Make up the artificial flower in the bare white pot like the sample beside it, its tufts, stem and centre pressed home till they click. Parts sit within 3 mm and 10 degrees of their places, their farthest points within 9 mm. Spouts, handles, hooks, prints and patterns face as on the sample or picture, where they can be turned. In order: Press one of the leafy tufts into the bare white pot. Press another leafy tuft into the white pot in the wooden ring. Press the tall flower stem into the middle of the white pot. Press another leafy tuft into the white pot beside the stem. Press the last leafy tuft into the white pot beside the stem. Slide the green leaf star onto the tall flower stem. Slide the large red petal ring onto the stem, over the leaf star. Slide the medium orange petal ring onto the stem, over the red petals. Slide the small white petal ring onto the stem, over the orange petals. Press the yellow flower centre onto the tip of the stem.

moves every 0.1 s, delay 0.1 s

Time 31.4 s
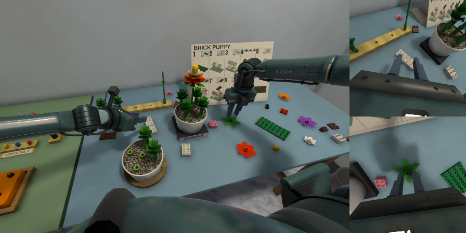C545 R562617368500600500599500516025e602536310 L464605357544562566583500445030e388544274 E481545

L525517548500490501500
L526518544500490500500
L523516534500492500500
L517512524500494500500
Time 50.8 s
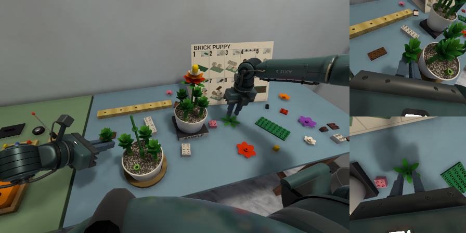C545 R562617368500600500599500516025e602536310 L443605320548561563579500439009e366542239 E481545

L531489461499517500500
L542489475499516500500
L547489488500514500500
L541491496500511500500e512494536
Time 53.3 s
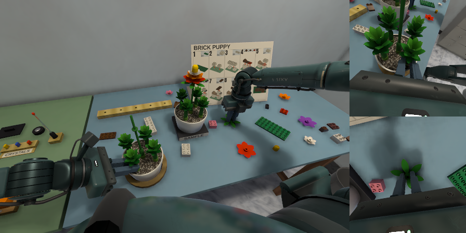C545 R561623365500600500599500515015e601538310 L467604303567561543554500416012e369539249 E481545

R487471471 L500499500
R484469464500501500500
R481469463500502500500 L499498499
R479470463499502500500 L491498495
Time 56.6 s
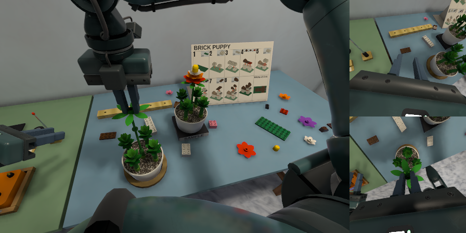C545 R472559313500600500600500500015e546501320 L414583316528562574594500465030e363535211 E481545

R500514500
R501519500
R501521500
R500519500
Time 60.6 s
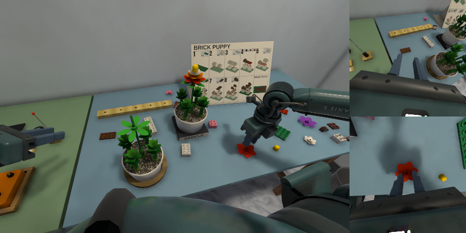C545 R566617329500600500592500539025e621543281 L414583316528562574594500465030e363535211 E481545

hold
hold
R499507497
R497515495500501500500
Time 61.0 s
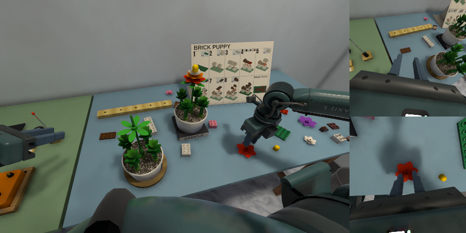C545 R566617329500600500592500539025e621543281 L414583316528562574594500465030e363535211 E481545

R497519495
R499517498500501500500
R500511499
R500503500500500500476
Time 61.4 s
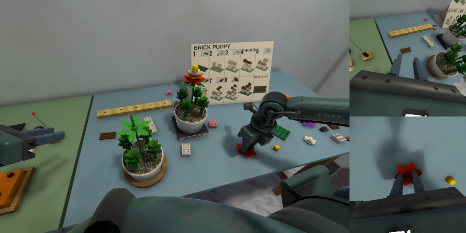C545 R566624327500600500593500538025e620543283 L414583316528562574594500465030e363535211 E481545

hold
R500500500500499500500
R500500500
hold
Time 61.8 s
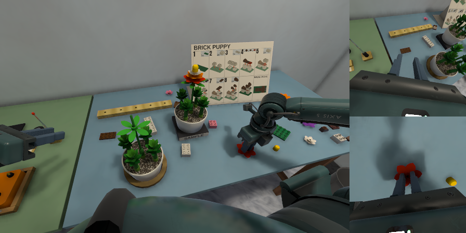C545 R566625327500600500592500538015e620543284 L414583316528562574594500465030e363535211 E481545

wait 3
R497489500
R491478499500501500500
R478471498500503500500
R464469498500504500500
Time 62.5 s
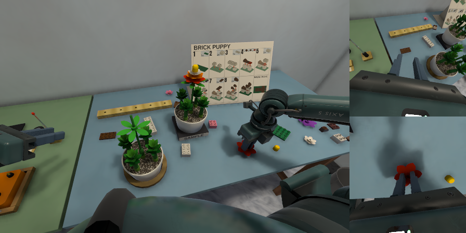C545 R564620327500600500593500538014e620542283 L414583316528562574594500465030e363535211 E481545

R456468497500504500500
R454467496500505500500
R454467495500506500500
R454467495500505501500e470478535
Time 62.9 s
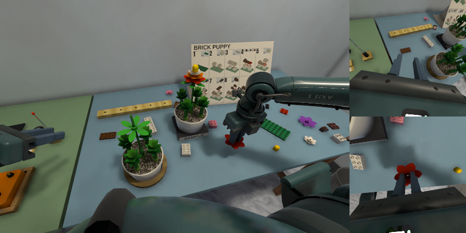C545 R547606326500600500595500532014e614538295 L414583316528562574594500465030e363535211 E481545

R455467494500505501500
R455466493500506500500
R455466491499506500500
R455466490499505501500
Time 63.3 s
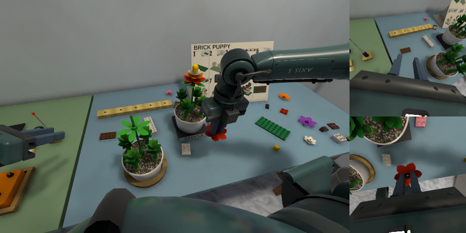C545 R527592324501600501597499524014e600529310 L414583316528562574594500465030e363535211 E481545

R456466490500506501500
R456467489500506500500e458474517
R456466490500506500500e457472512
R456466490500507501500e457474508
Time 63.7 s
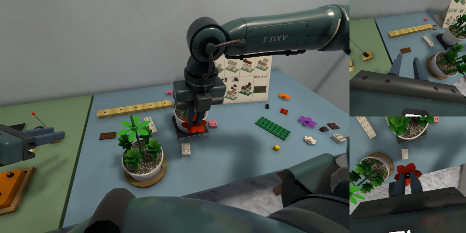C545 R508577319500600500599500515014e583518319 L414583316528562574594500465030e363535211 E481545

R456467491500507501500e457476505
R458468491500507500500e458477502
R466474493500505500500e466482499
R476482495500504501500
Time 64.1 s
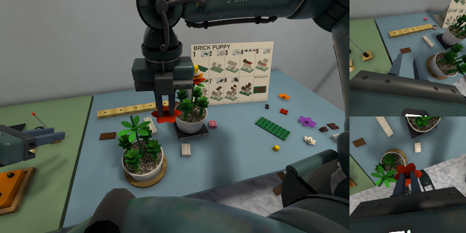C545 R490563315500600500600500505014e564508322 L414583316528562574594500465030e363535211 E481545

R487491498
hold
R500500500
hold
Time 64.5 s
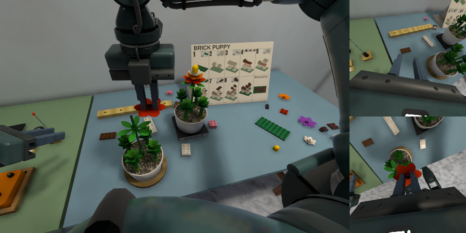C545 R483558314500600500600500501014e558505321 L414583316528562574594500465030e363535211 E481545

R499500500
R492500499
R485501497
R478501496
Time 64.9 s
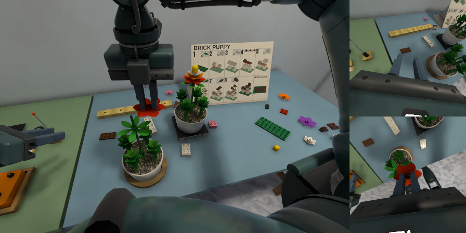C545 R482558314500600500600500502014e556504321 L414583316528562574594500465030e363535211 E481545

R476501496
R481504497
R488507498
R495508499
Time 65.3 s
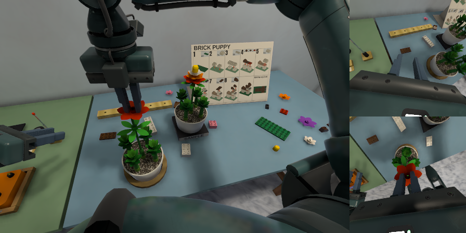C545 R474558313500600500600500502014e547504322 L414583316528562574594500465030e363535211 E481545

R498509500
R500513500
R500516500e499503501
R500516500
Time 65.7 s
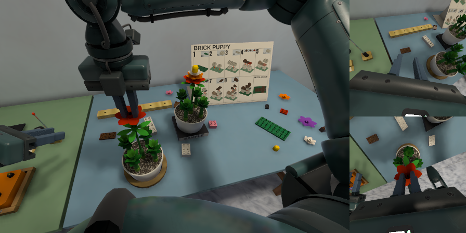C545 R471563312500600500600500502014e546506323 L414583316528562574594500465030e363535211 E481545

R500514500
R500513500
R500511500
R500506500
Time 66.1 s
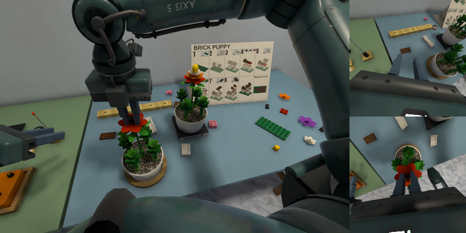C545 R471569312500600500600500501014e545508323 L414583316528562574594500465030e363535211 E481545

hold
hold
R500500500500500499510
R500499500500500499509
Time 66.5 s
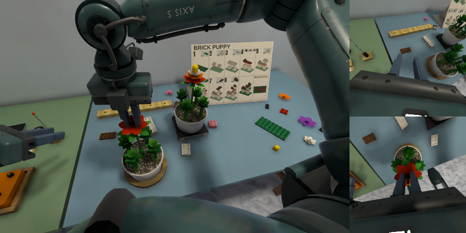C545 R471570312500600500600500501015e545508324 L414583316528562574594500465030e363535211 E481545

R500498500500500500500
R500496501
R501490504
R503484509500500500507
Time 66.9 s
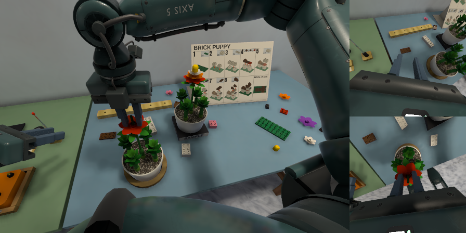C545 R471569313500600500600500502023e545508324 L414583316528562574594500465030e363535211 E481545

R509483520
R518486530
R531493531
R541499526e541505499
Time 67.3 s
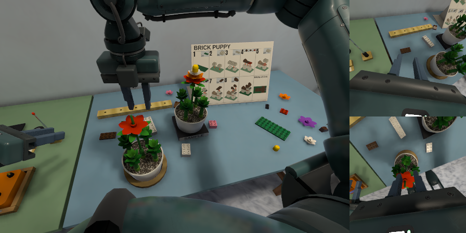C545 R476563320500600500600500502030e550507323 L414583316528562574594500465030e363535211 E481545

R548500520e547505495 L500500500
R550496516e548506492
R550489515e545505489
R547482516e541503486
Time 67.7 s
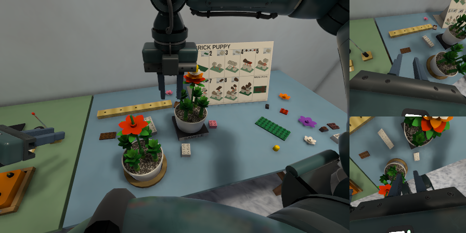C545 R497562330500600500600500502030e569510321 L414583316528562574594500465030e363535211 E481545

R544478516
R541477516
R532479513
R522485510
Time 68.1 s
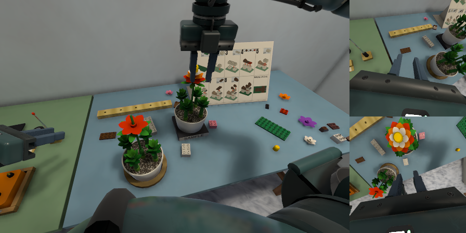C545 R516552337499600500600501502030e585512315 L414583316528562574594500465030e363535211 E481545

R511492505
hold
hold
hold
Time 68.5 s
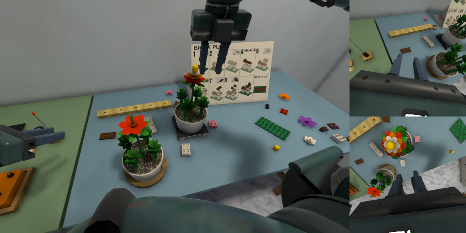C545 R520549338500600500600500502030e589512313 L414583316528562574594500465030e363535211 E481545

R500500500
hold
B499498502
B496493506
B493488511
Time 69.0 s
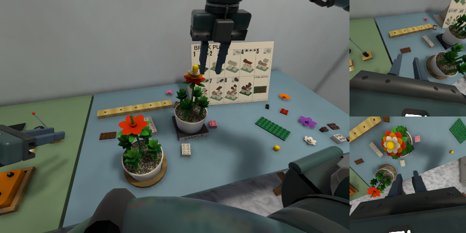C545 R520549338500600500600500502030e589512313 L414583316528562574594500465030e363535211 E481545

B490483516
B488479520
B486475524
B484472527
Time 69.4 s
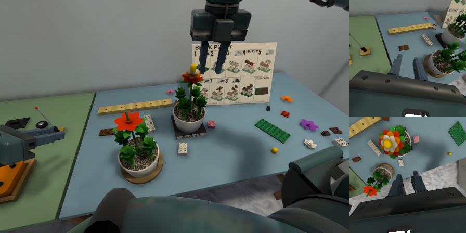C545 R520549338500600500600500502030e588512313 L414583316528562574594500465030e361535213 E481545

B482469530
B481466532
B480463534
B479462535
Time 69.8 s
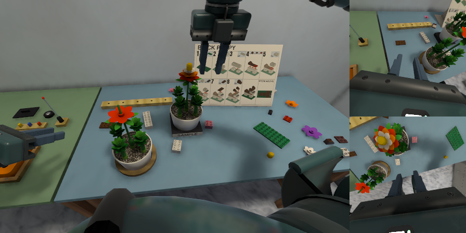C545 R520549338500600500600500502030e588512313 L414583316528562574594500465030e361535213 E481545

B479462536
B479462537
B479462537
B480463535
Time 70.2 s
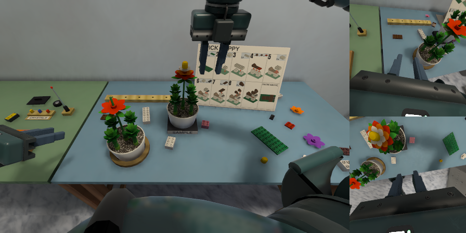C545 R520549338500600500600500502030e588512313 L414583316528562574594500465030e361535214 E481545

B481465533
B482467531
B483470528
B485474525
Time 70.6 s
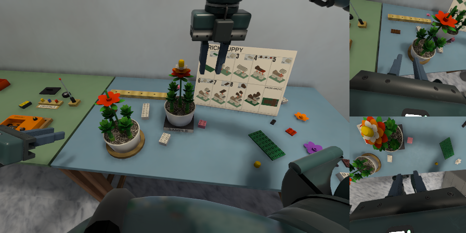C545 R520549338500600500600500502030e588512313 L414583316528562574594500465030e361535213 E481545

B487478521
B489482517
B492486513
B495491509
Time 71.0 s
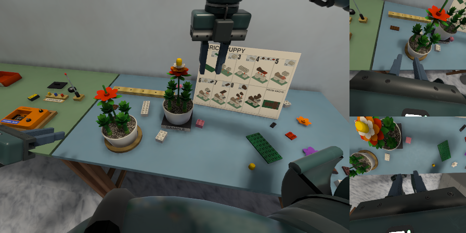C545 R520549338500600500600500502030e588512313 L414583316528562574594500465030e362535212 E481545

hold
hold
hold
hold
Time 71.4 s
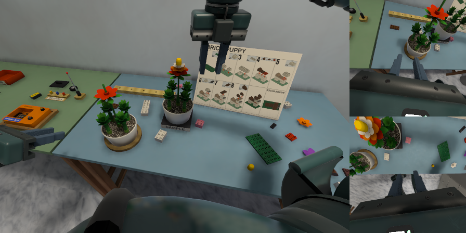C545 R520549338500600500600500502030e589512313 L414583316528562574594500465030e363535211 E481545

hold
R507506502500500503493
R516513503499500507500
R527521506499500511500
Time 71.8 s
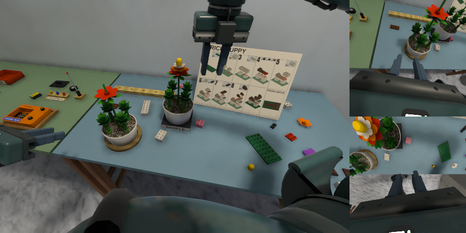C545 R522551339497600500600503502030e590513313 L414583316528562574594500465030e363535211 E481545

R535527507499500514500
R539529507498500514500
R541529507498501513500
R542528507499502511500
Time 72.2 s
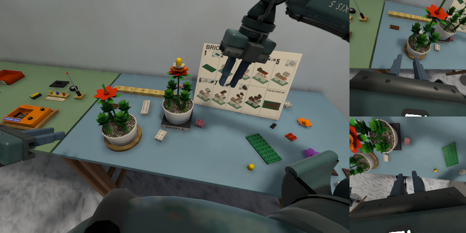C545 R537562341477597498597523501023e607527303 L414583316528562574594500465030e363535211 E481545

R544527507499502510500
R545525507498503508500
R545524506497504506500
R546523505497504503500
